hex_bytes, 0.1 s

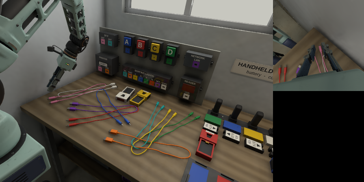R -399 428 706, -51 82 -27, -46 0 89, 29. Base. Camera 1307, 4 52 86, 100 -8 0

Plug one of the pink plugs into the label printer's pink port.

7987FD83A80B8017F1CAC800800800
